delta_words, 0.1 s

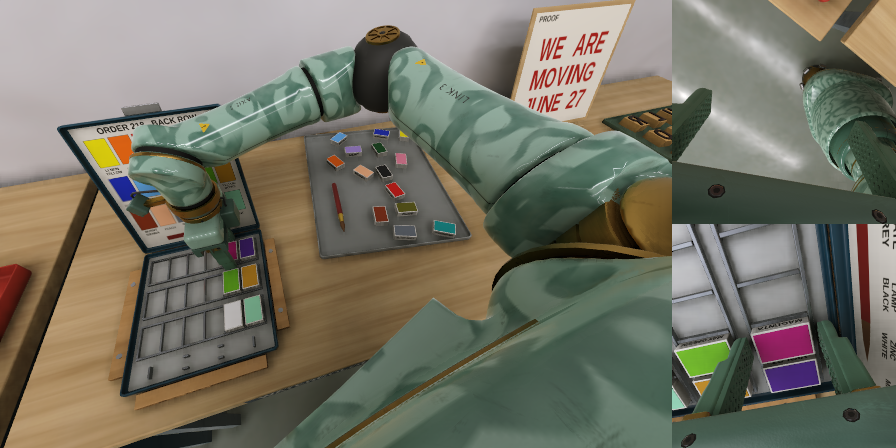R -202 412 252, 1 100 0, -28 1 96, 53. L -451 242 -158, 0 100 0, 78 0 63, 110. Base. Head -39 53. Camera 435, 0 80 61, 100 0 0

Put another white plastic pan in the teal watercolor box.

R up 3 L right 0 B500500500 E501500
